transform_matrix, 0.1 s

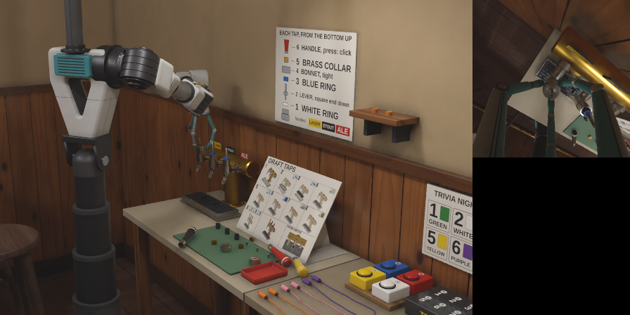R 707 -27 240, 0 1 -100, -43 -90 0, 36, tips 0 -24 198, 21 13 199, -21 12 200. Base. Camera -1595 -1310 882, 87 42 -25, 43 -90 0
matrix: 0.903 -0.429 -0.003 0.707 -0.429 -0.903 0.006 -0.027 -0.005 -0.004 -1.000 0.240; gripper: 0.036; thumb: 0.000 -0.024 0.198; index: 0.021 0.013 0.199; middle: -0.021 0.012 0.200
base: 0.000 0.000 0.000

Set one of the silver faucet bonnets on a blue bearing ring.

matrix: 0.905 -0.426 -0.001 0.707 -0.426 -0.905 0.006 -0.026 -0.003 -0.004 -1.000 0.240; gripper: 0.041; thumb: 0.000 -0.028 0.198; index: 0.024 0.015 0.199; middle: -0.024 0.013 0.200
